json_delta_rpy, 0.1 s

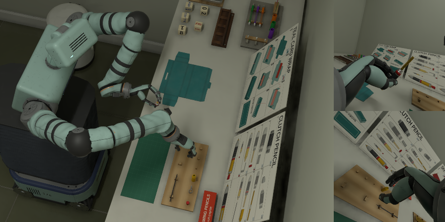R 681 -183 128, -1 0 -100, 99 -14 -1, 31, tips 13 17 104, 17 60 105, 3 61 105. L 525 4 120, 82 -45 -34, -56 -75 -35, 10, tips 12 -27 105, 18 -50 105, 3 -50 105. Base. Camera 791 -1051 1777, -11 52 -84, 97 24 2

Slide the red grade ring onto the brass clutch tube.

{"right": {"position": {"x": 14.0, "y": -12.9, "z": -6.0}, "rotation": {"roll": 0.0, "pitch": -0.1, "yaw": -0.6}, "grip": 0.33, "thumb": {"thumb_x": 1.0, "thumb_y": 4.1, "thumb_z": -0.5}, "index": {"index_x": 0.0, "index_y": -1.9, "index_z": -0.2}, "middle": {"middle_x": 0.0, "middle_y": -1.4, "middle_z": -0.2}}, "left": {"position": {"x": 0.3, "y": 0.0, "z": 0.1}, "rotation": {"roll": 2.7, "pitch": -0.2, "yaw": -1.3}, "grip": 0.00}}
